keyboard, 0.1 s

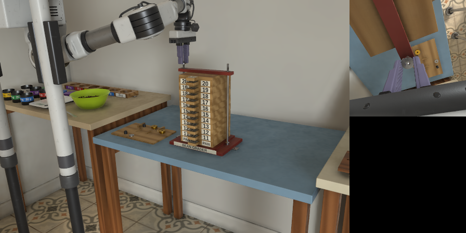R 27 196 1368, -1 100 -1, -69 -1 -72, 21. Base. Camera 535, -1 30 95, 100 4 0

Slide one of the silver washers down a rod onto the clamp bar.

> f3 x20
